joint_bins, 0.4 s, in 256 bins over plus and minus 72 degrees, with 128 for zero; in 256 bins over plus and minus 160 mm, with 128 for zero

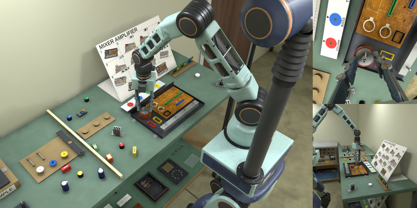R joints -25 34 -19 110 16 38 51, 485 77 918, 0 -1 -100, -81 -58 1, 42. Torso joints 398. Base. Camera -274 790 1904, 51 -53 -68, -72 -70 1

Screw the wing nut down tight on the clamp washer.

146 126 150 128 109 126 58 77 128 128 128 128
